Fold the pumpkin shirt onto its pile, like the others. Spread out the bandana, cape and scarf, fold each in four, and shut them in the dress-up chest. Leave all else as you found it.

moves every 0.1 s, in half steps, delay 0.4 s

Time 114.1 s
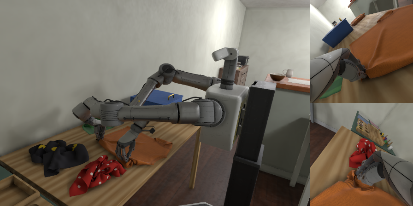C518 R471649479500600500423500436003t518545633i527562636m507567635r488573634e520549561 L423653537501600502435503424000t517457635i526444636m503446635r488449632e458578456

R503488500 Lt507454474
R503488500 Lt507454474
R504488501 Lt507454474
R506490500 Lt507454474
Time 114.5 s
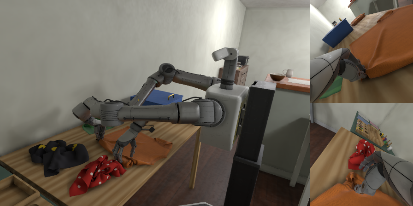C518 R471647479500600500423500436056t513515634i525586636m506587635r488587632e520549561 L423653537501600502435503424000t517457635i526444636m503446635r488449632e458578456

R506490500 Lt507454474
R506488500 Lt507454474
R504488501 Lt507454474
R506490503 Lt507454474
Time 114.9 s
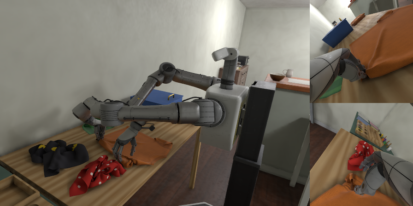C518 R471645478500600500423500436057t513514634i525587636m506587635r488588632e520547561 L423653537501600502435503424000t517457635i526444636m503446635r488449632e458578456

R507492501 Lt507454474
R506492500 Lt507454474
Lt507454474
Lt507454474
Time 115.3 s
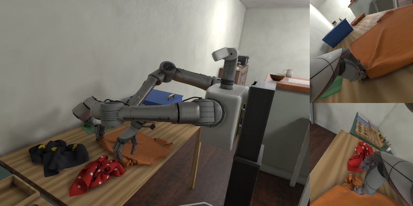C518 R471643478500600500423500436057t513514634i525587636m506587635r488588632e520546561 L423653537501600502435503424000t517457635i526444636m503446635r488449632e458578456

Lt507454474
Lt507454474
R504498501 Lt507454474
R509498506 Lt507454474
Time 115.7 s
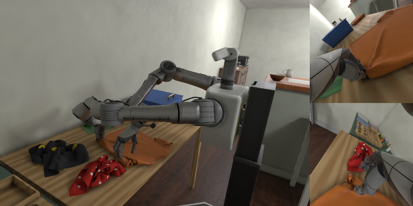C518 R472642478500600500423500436057t513514634i525587636m506587635r488588632e521545562 L423653537501600502435503424000t517457635i526444636m503446635r488449632e458578456

R513498510 Lt507454474
R514498511 Lt507454474
R516500513 Lt507454474
R516500513 Lt507454474
R516498513 Lt507454474
R517498511 Lt507454474
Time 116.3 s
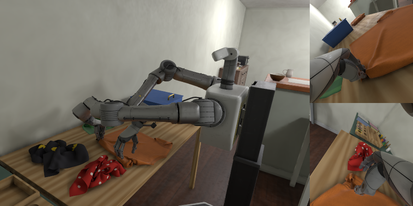C518 R473642479500600500423500436057t513514634i525587636m506587635r488588632e521544562 L423653537501600502435503424000t517457635i526444636m503446635r488449632e458578456

R517500511 Lt507454474
R511500508 Lt507454474
Lt507454474
Lt507454474
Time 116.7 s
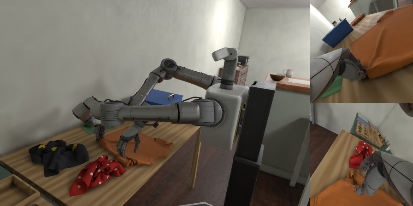C518 R476642482500600500423500436057t513514634i525587636m506587635r488588632e522542564 L423653537501600502435503424000t517457635i526444636m503446635r488449632e458578456

Lt507454474
Rt500502501i500499500m500499500r500499499 Lt507454474
R501498499t501505501i500495500m500495500r500495499 Lt507454474
R499500499t501508500i500492500m500492500r500492500 Lt507454474
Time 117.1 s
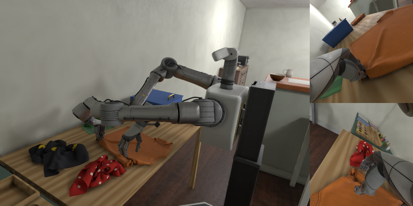C518 R477642483500600500423500436057t513514634i525587636m506587635r488588632e522541565 L423653537501600502435503424000t517457635i526444636m503446635r488449632e458578456

R494502497t501505500i500495500m500495500r500494500 Lt507454474
R493502496500498500500t501504500i500494500m500495500r500495500 Lt507454474
R491504494t501503500m500496500r500496500 Lt507454474
R491506494500498500500t501504500 Lt507454474
R493506493499496501500t500506499i500496499 Lt507454474
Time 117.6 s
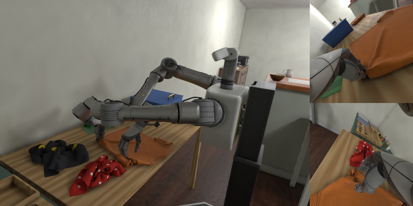C518 R477642483500600500423500436045t514520634i525581636m506581635r488582631e522541565 L423653537501600502435503424000t517457635i526444636m503446635r488449632e458578456

R493506493t500499500i500499500 Lt507454474
R493506493500498500500t500500501 Lt507454474
R494508494t500499500 Lt507454474
R496508493t500501500 Lt507454474
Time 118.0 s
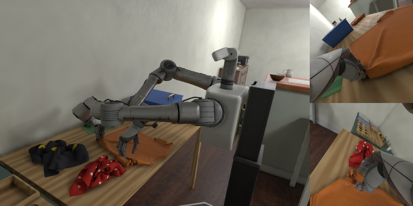C518 R474643482500600500424500435036t514524634i525577636m506577635r489577631e521544565 L423653537501600502435503424000t517457635i526444636m503446635r488449632e458578456

R497508494 Lt507454474
R499506496 Lt507454474
R500504497 Lt507454474
R501502499 Lt507454474
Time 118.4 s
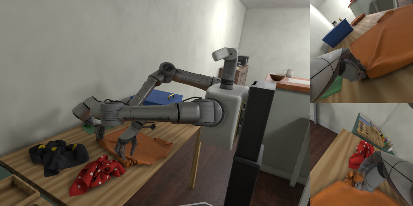C518 R472645480500600500425500434035t514525634i525576636m506577635r489577631e520548564 L423653537501600502435503424000t517457635i526444636m503446635r488449632e458578456

Lt507454474
Lt507454474
Lt507454474
Lt507454474
